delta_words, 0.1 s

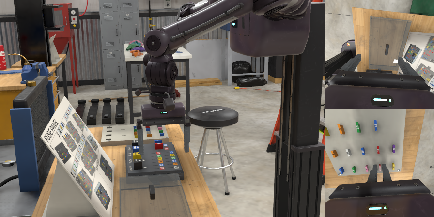R -32 548 1756, 1 100 0, -10 0 100, 14. L -8 402 1063, 0 100 0, -99 0 -10, 110. Base. Camera 565, -1 26 96, 100 3 0

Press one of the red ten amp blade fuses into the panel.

R down 1 tipaway 0 close 14 L right 0 B500500500
